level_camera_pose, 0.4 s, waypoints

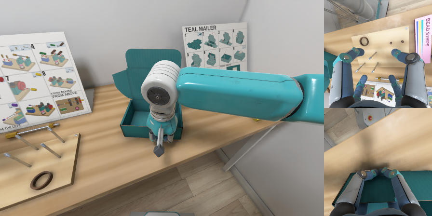R 0 332 215, -1 99 10, -65 -8 76, 1, tips 0 -7 123, 8 0 123, 0 7 123, -7 0 123. L -401 211 107, 28 96 -2, -54 14 -83, 80, tips 0 47 123, 48 0 124, 0 -47 123, -47 0 123. Base. Head 1 43. Camera 1168, 0 69 73, 100 0 0
R500583304499599510435492576001t500500500i500500500m500500500r500500500 L400553277528596498446514417080t500500500i500500500m500500500r500500500 B500500500 E500500

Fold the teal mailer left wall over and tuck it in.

R491583302501599511450491586000t500512493i484500490m500483489r517500490 L376556264505600499460502409081
